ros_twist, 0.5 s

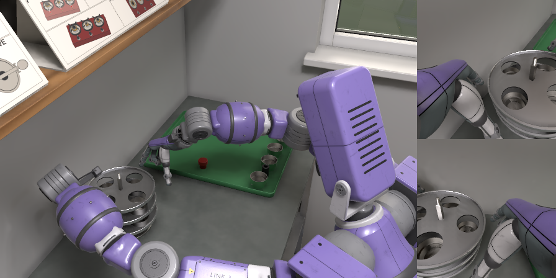R 671 127 139, -1 36 -93, 100 0 -1, 77, tips 13 -16 121, 13 109 122, 7 43 72, -10 40 64. L 691 339 140, -6 -31 -95, -98 18 1, 72, tips 13 14 122, 14 -103 124, 6 -44 72, -10 -40 64. Base. Camera -162 727 952, 59 -58 -57, -71 -71 0

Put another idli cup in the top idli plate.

right_twist: {linear: {x: -0.014, y: -0.100, z: 0.063}, angular: {x: -0.02, y: 0.00, z: -0.09}}
right_gripper: {position: 0.051}
right_thumb: {thumb_x: 0.002, thumb_y: 0.029, thumb_z: 0.003}
right_index: {index_x: 0.002, index_y: -0.031, index_z: 0.003}
right_middle: {middle_x: 0.000, middle_y: 0.000, middle_z: 0.000}
right_ring: {ring_x: 0.000, ring_y: 0.000, ring_z: 0.002}
left_twist: {linear: {x: -0.012, y: -0.056, z: 0.087}, angular: {x: 0.02, y: -0.02, z: -0.12}}
left_gripper: {position: 0.065}
left_thumb: {thumb_x: 0.000, thumb_y: -0.006, thumb_z: 0.003}
left_index: {index_x: 0.000, index_y: 0.004, index_z: 0.004}
left_middle: {middle_x: 0.000, middle_y: 0.000, middle_z: 0.002}
left_ring: {ring_x: 0.000, ring_y: 0.000, ring_z: 0.002}
cmd_vel: {linear: {x: 0.000, y: 0.000}, angular: {z: 0.000}}
